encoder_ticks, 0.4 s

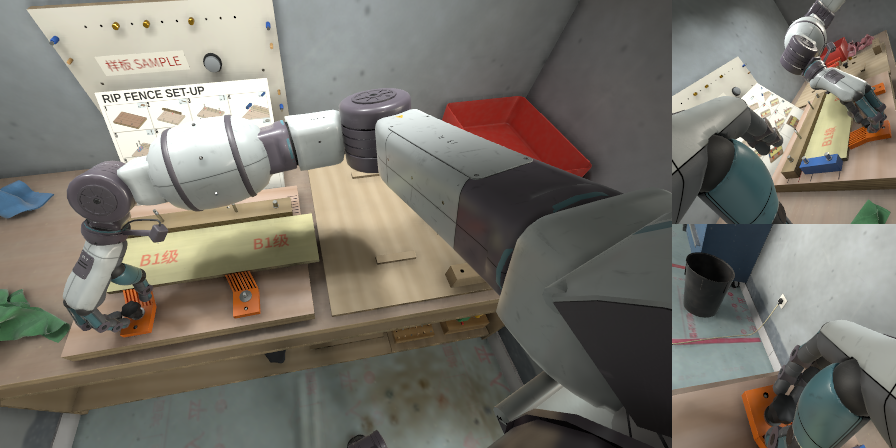R joints 87 13 -91 93 98 -58 -46, 520 231 86, 0 0 -100, -48 88 0, 36, tips 21 30 153, 33 86 154, 9 86 154. L joints 84 77 -74 79 144 -74 -87, 636 511 241, 9 -33 -94, -22 91 -34, 119, tips 21 14 152, 30 -130 154, 6 -130 154. Torso joints 528. Base. Head -27 54. Camera 143 -34 654, 53 -27 -81, -46 -89 0
3040,2200,1018,3105,3157,1384,1520,36,21,30,153,33,86,154,9,86,154,3007,2923,1205,2943,3684,1205,1057,119,21,14,152,30,-130,154,6,-130,154,528,0,0,2048,1736,2659

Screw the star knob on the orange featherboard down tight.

3016,2113,1064,2975,3251,1139,1150,24,21,36,153,33,80,154,9,79,154,3006,2923,1204,2944,3684,1206,1059,119,21,14,152,30,-130,154,6,-130,154,529,0,0,2048,1737,2659
